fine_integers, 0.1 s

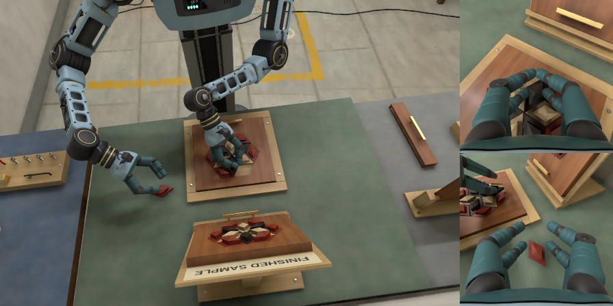R 533 -266 902, 43 70 -58, 85 -52 0, 32, tips 19 -24 131, 19 24 131, -19 24 131, -19 -24 131. L 516 -31 878, 66 30 -69, 40 -91 -1, 0, tips 19 6 130, 19 -8 130, -19 -19 131, -19 18 131. Base. Camera 910 -106 1653, -48 8 -87, 23 97 -4
53294,-26620,90220,-21336,-11999,-11080,3192,1856,-2431,13059,1857,2381,13087,-1857,2415,13106,-1857,-2392,13095,51569,-3096,87830,-26836,-5594,-11443,0,1858,557,13003,1857,-757,13013,-1857,-1852,13099,-1857,1754,13114,0,0,0

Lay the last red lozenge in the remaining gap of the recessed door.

53291,-26907,88324,-21041,-12312,-10922,3182,1856,-2433,13057,1857,2376,13082,-1857,2413,13110,-1857,-2395,13091,51545,-3081,87769,-26861,-5598,-11425,0,1858,257,13003,1857,-401,12914,-1857,-1295,12930,-1857,1203,12934,8,7,5
